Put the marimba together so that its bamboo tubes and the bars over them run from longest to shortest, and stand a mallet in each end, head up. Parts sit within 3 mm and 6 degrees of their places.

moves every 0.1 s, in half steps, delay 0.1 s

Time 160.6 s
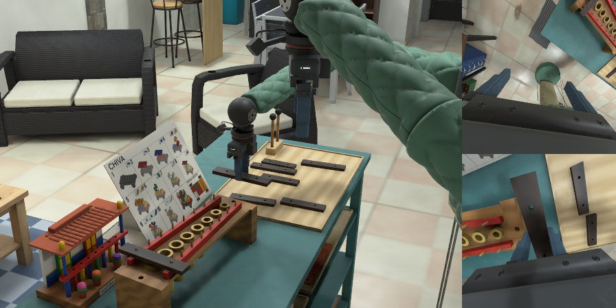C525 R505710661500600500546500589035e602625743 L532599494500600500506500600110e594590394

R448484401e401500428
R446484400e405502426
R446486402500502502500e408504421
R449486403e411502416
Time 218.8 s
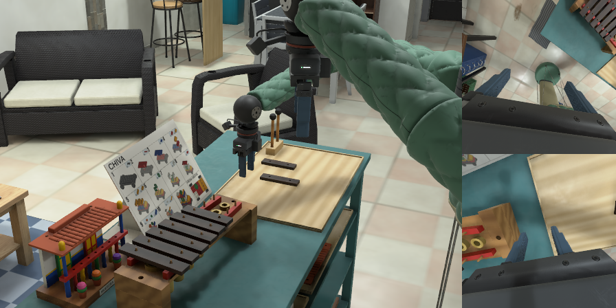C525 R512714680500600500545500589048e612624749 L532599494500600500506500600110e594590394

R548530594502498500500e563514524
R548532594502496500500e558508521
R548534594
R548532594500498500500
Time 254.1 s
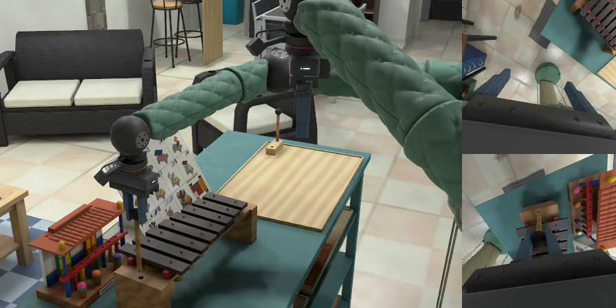C525 R444683551500600500413500550026e535616641 L532599494500600500506500600110e593589394

R502500501
R503512503e495512470
R505524503e496520472
R505518503500500500500
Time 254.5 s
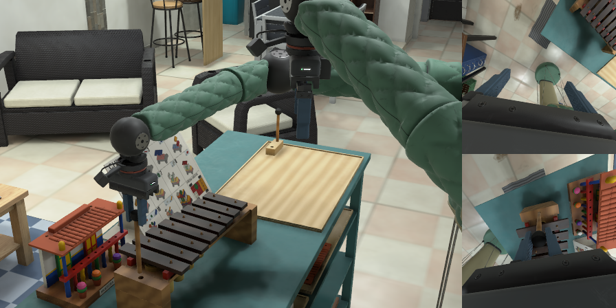C525 R444685551500600500413500550026e535616640 L532600493500600500506500600110e594590394

R505512503
R503506503
R502506501
hold
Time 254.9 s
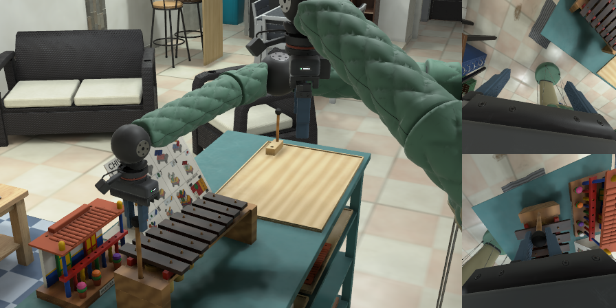C525 R444688551500600500413500550026e535618640 L532600494500600500506500600110e593589394

hold
hold
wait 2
R505496503
R506498507
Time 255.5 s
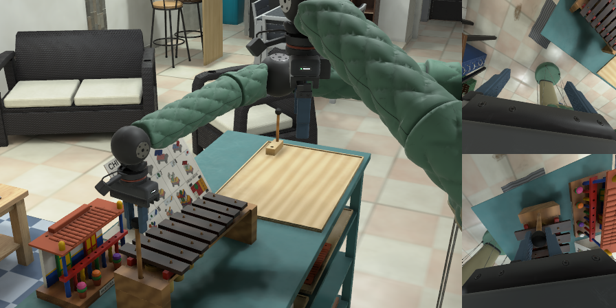C525 R444689551500600500413500550026e535618640 L532600494500600500506500600110e593589394

hold
R503496505
hold
hold
R504498501
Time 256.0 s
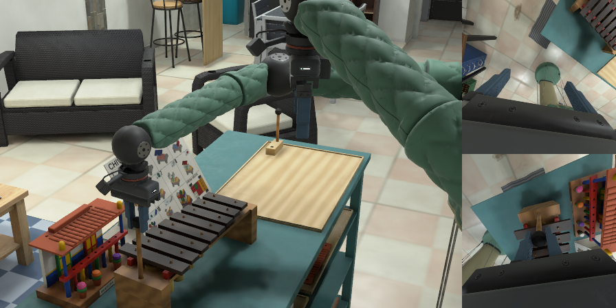C525 R444689551500600500413500550026e535618641 L532600494500600500506500600110e593589394

R502510501
R502524501
R502538501
R502544501
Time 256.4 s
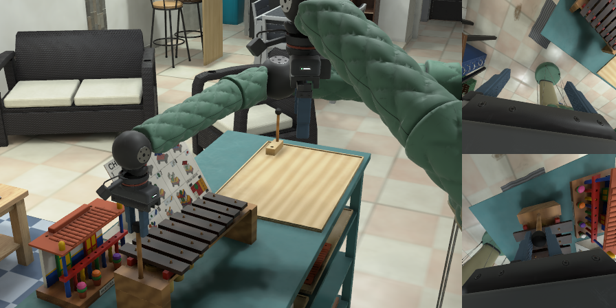C525 R444693551500600500413500550026e535620641 L532599494500600500506500600110e593589394

R502536501e497532468 Le493504504
R502522501500500500514e497522468
R502506501
hold
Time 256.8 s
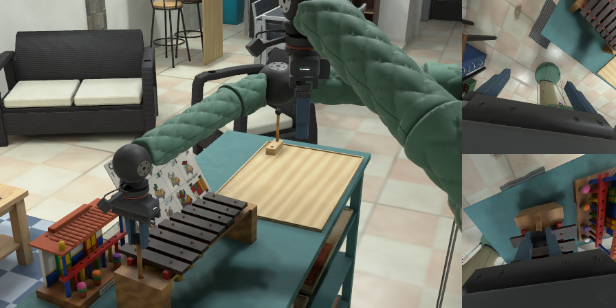C525 R444700551500600500413500550029e535624639 L532600494500600500506500600110e594589394

hold
hold
hold
hold
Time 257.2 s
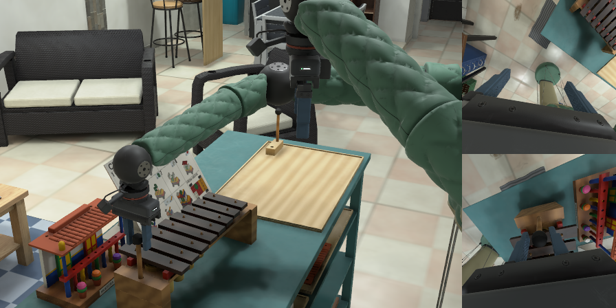C525 R444701551500600500413500550040e535624639 L532600494500600500506500600110e594589394

R505480503
R505460503
R504430507500504500500
R508414517500510500500e501470494
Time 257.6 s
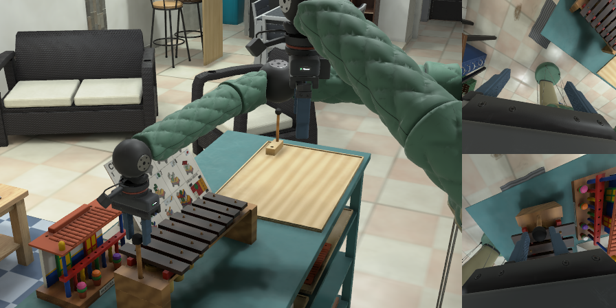C525 R444696551500600500414500550040e535622640 L532600494500600500506500600110e594589394

R519426545500514500500e506466527
R529454573500516500500e511476557
R537480598500518500500
R541498606500518500500
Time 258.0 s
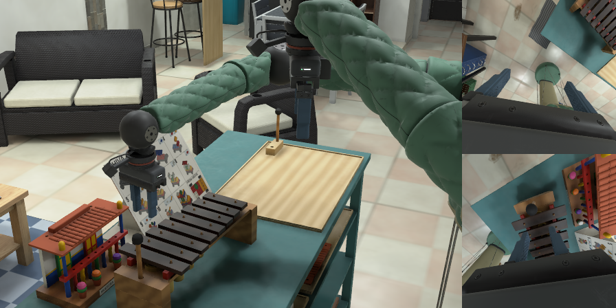C525 R448683562500600500420500559040e537613651 L532600494500600500506500600110e593589394

R542506609500518500500e525510591
R541504607500516500500e528506586
R543502605500516500500e531504583
R543502605500516498500e532504577
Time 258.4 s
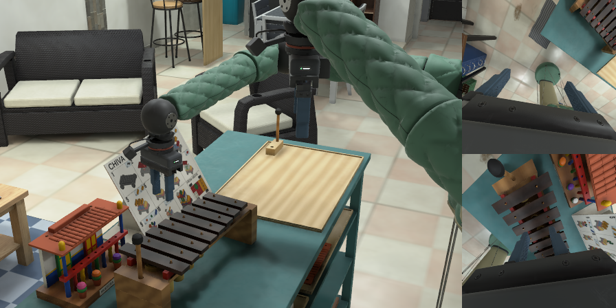C525 R457684585499600500428499569040e544612675 L532600494500600500506500600110e594589394

R543504607500516498500e536508578
R541504607500516500500e540510577
R542506611500518500500e544508576
R542504611500518498500e545508572
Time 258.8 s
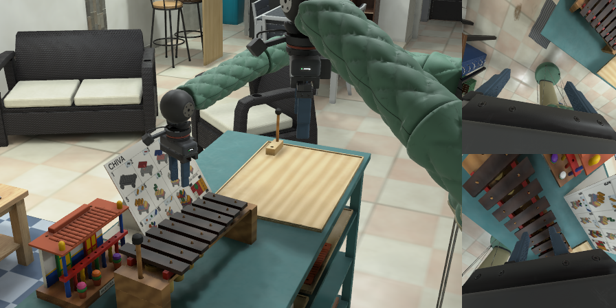C525 R465685608499600500437499578040e554611695 L532600494500600500506500600110e594590394

R541504607500516498500e543510564
R540502604500516500500e547510563
R543502605500516500500e551508562
R544504609500516500500
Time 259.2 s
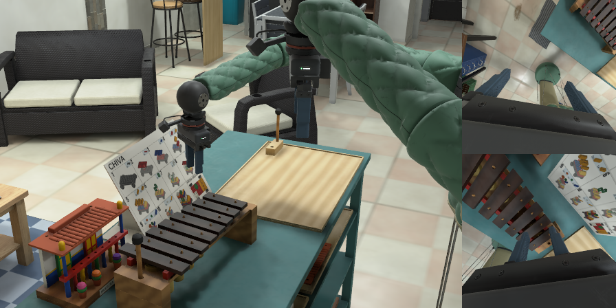C525 R474687631500600500447500585040e567611713 L532599494500600500506500600110e594590394

R543504607500518500500
R541504607502518500500
R542504609501516498500e559508552
R541504607500516498500e558504546
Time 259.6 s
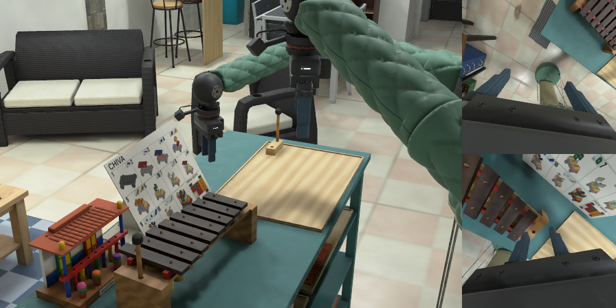C525 R483688654500600500459499591040e582613729 L532599494500600500506500600110e594590394

R541504607500516500500e560512546
R543504607500518500500e561514543
R543502605500518500500e558510538
R543504605500516500500e562512537
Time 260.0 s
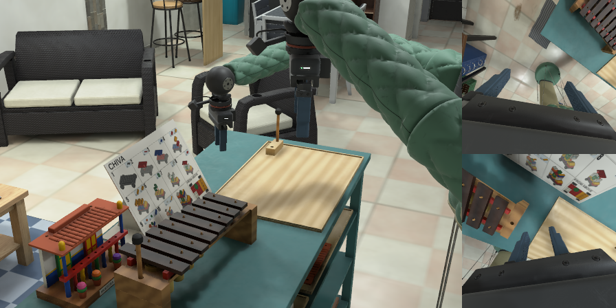C525 R491690678500600500471500596040e598614741 L532599494500600500506500600110e594590394

R540502604500516500500e554514531
R540504604502516500500e556510528
R540504604502516500500
R542502603500516500500
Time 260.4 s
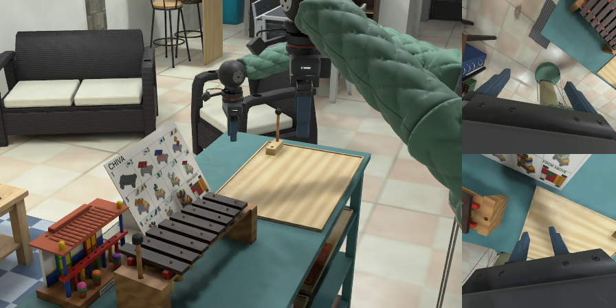C525 R500691701500600500482500598040e614616749 L532599494500600500506500600110e594590394

R543502605500518500500
R542504603500518500500e549506517
R542502603502516500500
R540502602502516500500
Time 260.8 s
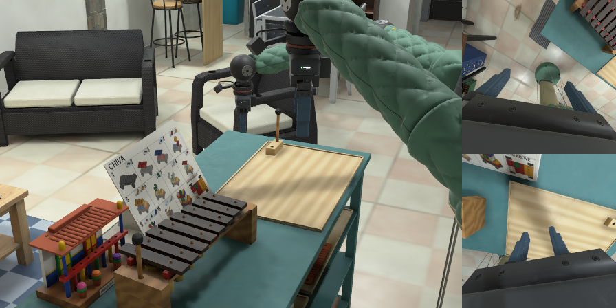C525 R509692724500600499495501600040e630619755 L532599495500600500506500600110e594590394

R540502602500516500500
R542502603500516500500
R542502601502516500500
R543502605502518500500
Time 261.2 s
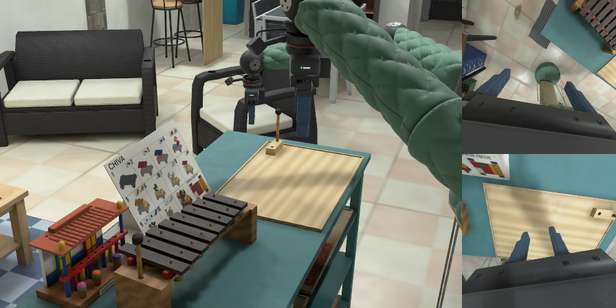C525 R517694747500600500507500600040e642622759 L532599494500600500506500600110e594590394

R540502602500518500500e525502502
R540502602500516500500e519502504
R540502602502516500500e515502501
R542504603502516500500
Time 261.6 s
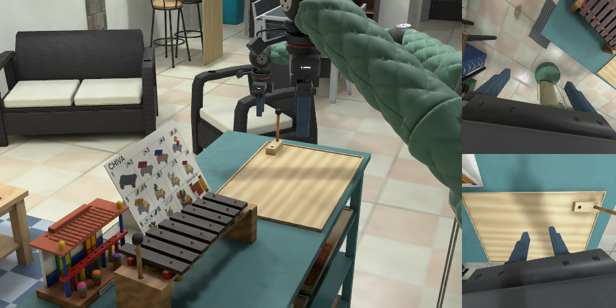C525 R526695770500600499520501598040e651623760 L532599494500600500506500600110e594590394

R539502600500516502500
R542502601500518500500
R543502605502518500500
R542500603502516500500
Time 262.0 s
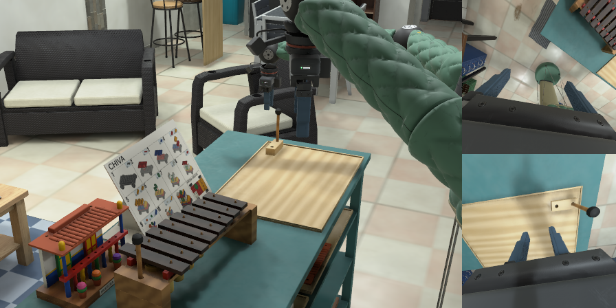C525 R534697793500600499533501594040e656625761 L532599494500600500506500600110e594590394

R542502603502516500500
R542502601502516500500
R537508588502516501500
R528518567500514502500e469496497 Le489500507
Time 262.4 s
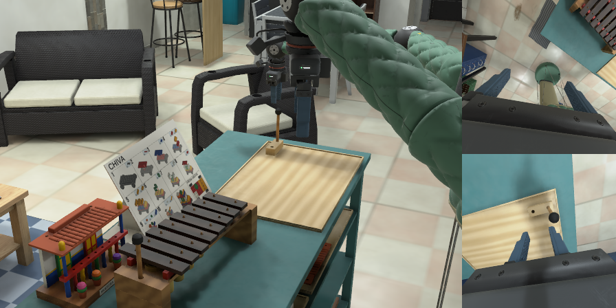C525 R543698816500600500544500590040e657625761 L532599494500600500506500600110e594590394

R517526539500510500500
R506524515502506500500
R504516499
hold
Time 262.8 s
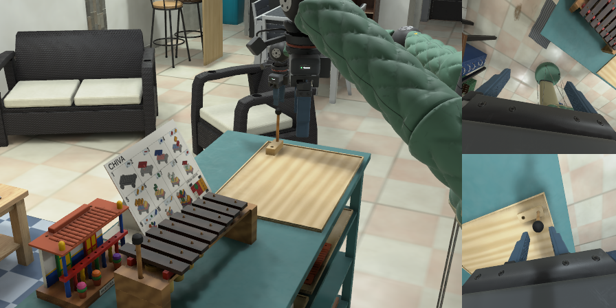C525 R546704823500600500550500587040e654625761 L532599494500600500506500600110e594590394

hold
hold
R501496498
hold
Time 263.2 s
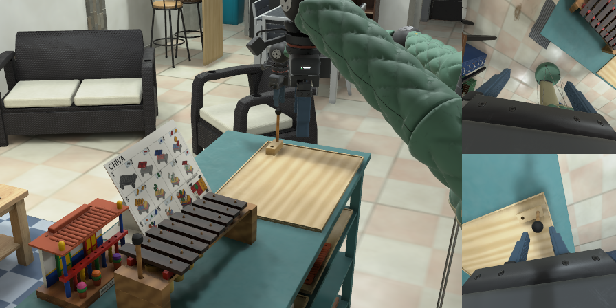C525 R546705823500600500550500587040e655626761 L532599494500600500506500600110e594590394

R501496496
R500496492
hold
R501494496
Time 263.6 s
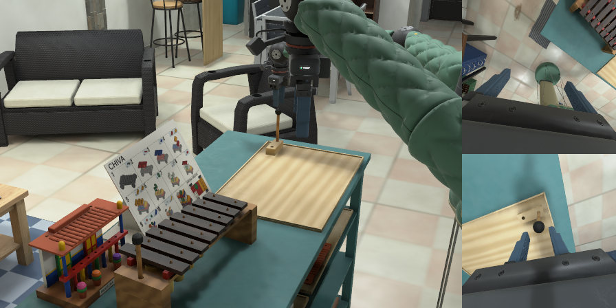C525 R545705823500600500550500587040e655626761 L532599494500600500506500600110e594590394

hold
hold
R502506500
R502518500
R502526500
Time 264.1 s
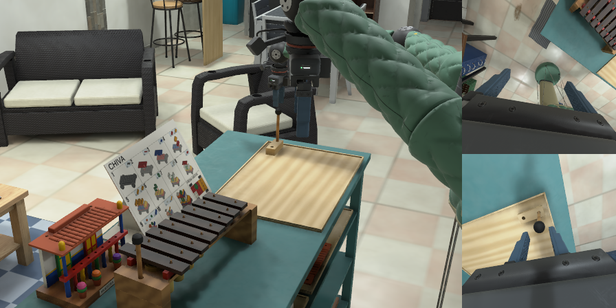C525 R545705823500600500550500587040e654626761 L532599494500600500506500600110e594590394

R503528497
R503528497
R503526497
R501524498
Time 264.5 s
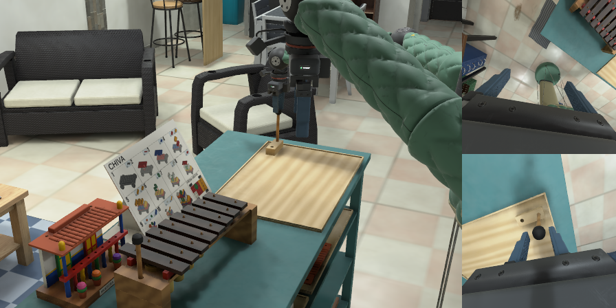C525 R545712823500600500550500587040e653627761 L532599494500600500506500600110e594590394

R501518496
R501510496
hold
hold
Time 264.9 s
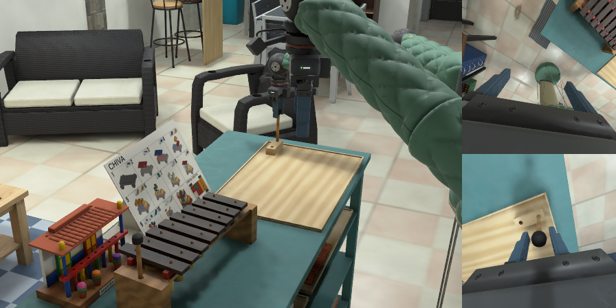C525 R545717823500600500550500587040e651628760 L532599494500600500506500600110e594590394

R504494499500500500460
hold
hold
hold
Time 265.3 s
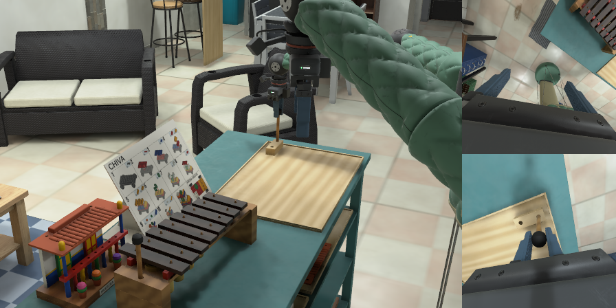C525 R545717823500600500550500587026e651628760 L532599494500600500506500600110e594590394

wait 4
R503494497
hold
R503494497
hold
hold
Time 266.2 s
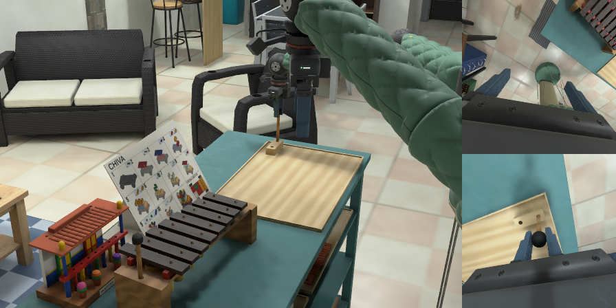C525 R546717823500600500550500587026e651628760 L532599494500600500506500600110e594590394

R501480498
R501460498
R503432495500502500500
R502412489500504500500
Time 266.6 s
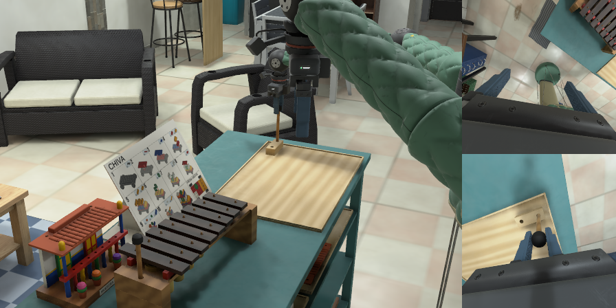C525 R545712823500600500550500587026e652627761 L532599495500600500506500600110e594590394

R497414470500510500500
R489428443500514500500
R481446418500516500500
R477458403500518500500
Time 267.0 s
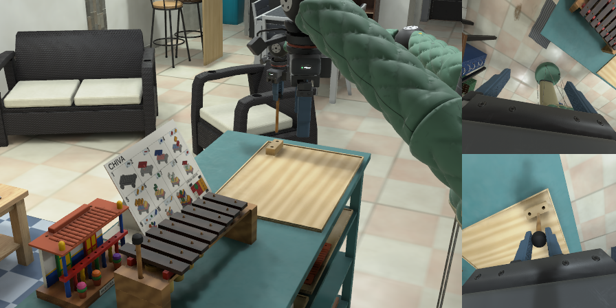C525 R543696815500600500557500582026e658625761 L532599494500600500506500600110e594590394

R476466397500518500500
R476468397500516500500
R476470397498516500500
R476470397498518500500e479488499 Le489500507
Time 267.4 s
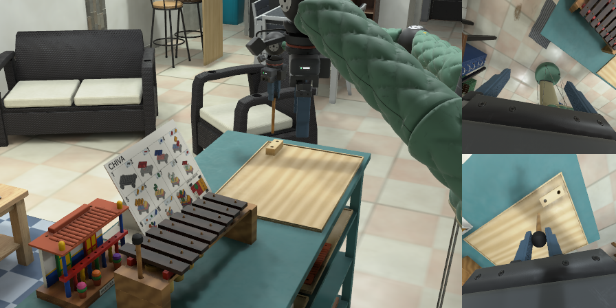C525 R538689793500600501567499574026e661625761 L532599494500600500506500600110e594590394

R476474397498518500500
R473472391500518500500
R475476391500516500500
R475480393498516500500
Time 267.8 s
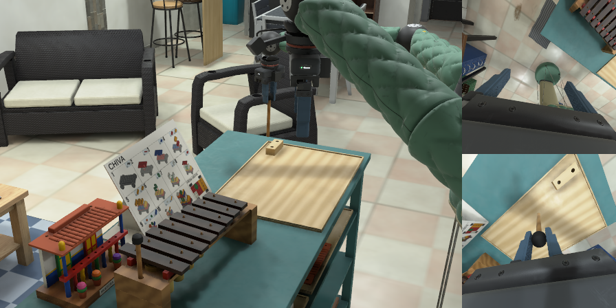C525 R532684770500600501576499565026e660624761 L532599494500600500506500600110e594590394

R476482395498518500500
R475482393500518500500
R475484391500516500500e447484492
R475486391500516500500e447480492
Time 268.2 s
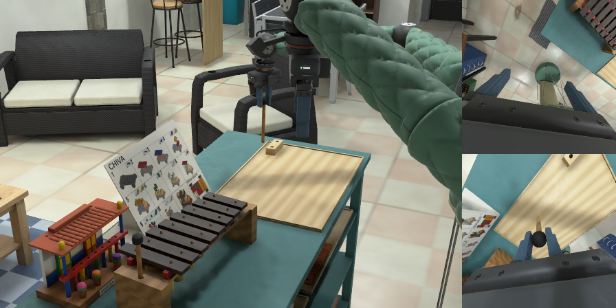C525 R526681748500600500584500554026e654622761 L532599494500600500506500600110e594590394

R475486391500518500500
R475488391498518500500
R475490391499516502500
R476492395500516502500
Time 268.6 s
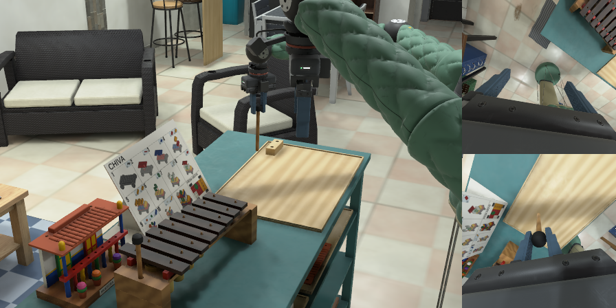C525 R520679725500600500590500543026e644619759 L532599494500600500506500600110e594590394

R475494393500516500500e426480480
R476492395498516500500
R475490393500518500500
R476494395500516500500
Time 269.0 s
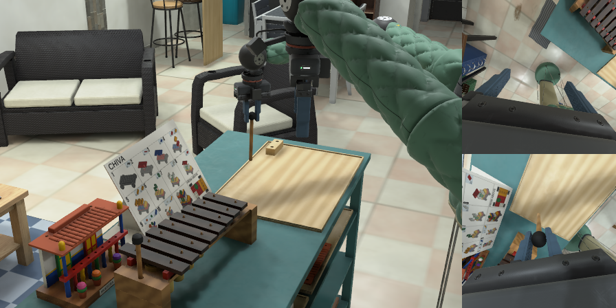C525 R514678702500600500595500531026e632616756 L532599494500600500506500600110e594590394

R475494391500516500500e414480466
R476492395498516500500
R476490395499516502500
R477494392500518500500
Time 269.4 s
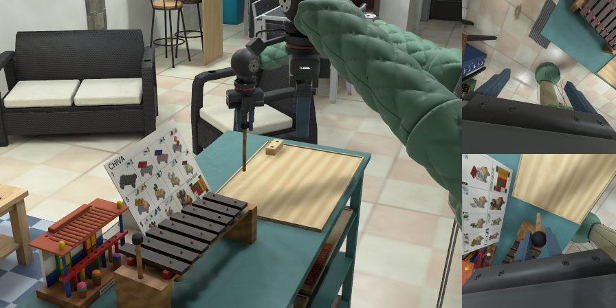C525 R508677679500600500598500519026e616613750 L532599494500600500506500600110e594590394

R476494395500518500500e408484449
R474494397500516500500e415484450
R480502412500514502500e426492454
R486514431499514502500e440502461
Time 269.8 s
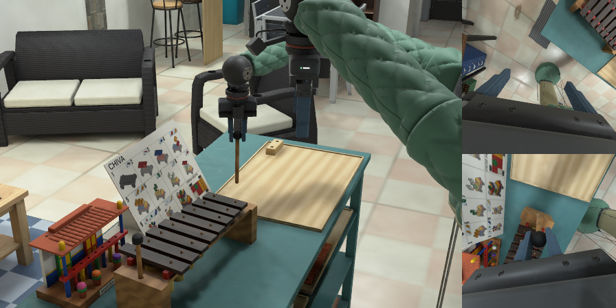C525 R503677656500600500600500506026e600609741 L532599494500600500506500600110e594590394

R493522463498510500500
R499528488
R502518501500502500500
hold
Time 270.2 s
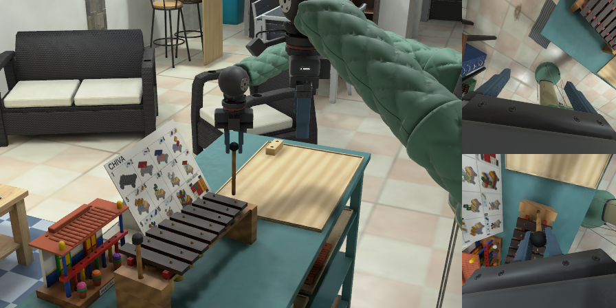C525 R501683649500600500600500500026e592610736 L532600494500600500506500600110e594590394

hold
hold
hold
hold
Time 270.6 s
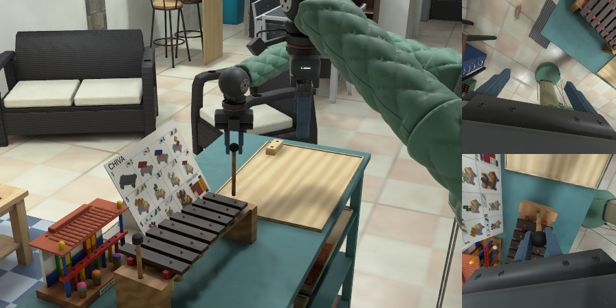C525 R501683649500600500600500500026e592611736 L532599494500600500506500600110e594590394

R502498501
hold
hold
R504498501
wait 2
